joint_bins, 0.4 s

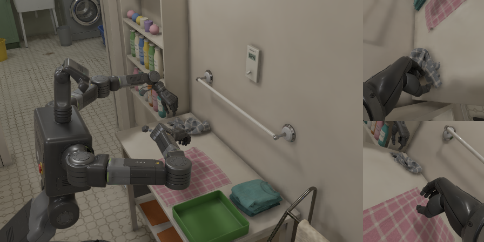R joints 93 27 -93 109 35 -56 66, 543 38 840, 24 15 -96, 81 52 28, 30, tips 16 24 124, 21 69 126, 4 70 126, -13 70 122, -28 72 109. L joints 96 45 -94 41 128 -65 -86, 665 394 810, 20 7 -98, -37 93 0, 17, tips 15 -24 125, 15 -69 125, 6 -44 74, -9 -40 66, -21 -39 60. Torso joints 184. Base. Camera -72 -1310 1841, 37 78 -50, 90 -44 -2

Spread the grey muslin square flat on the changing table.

131 136 124 142 123 130 132 80 128 128 128 128 128 128 128 128 128 128 128 128 128 128 128 125 118 133 107 132 114 104 12 128 123 127 129 132 127 128 128 127 128 127 127 128 128 127 127 128 128 128
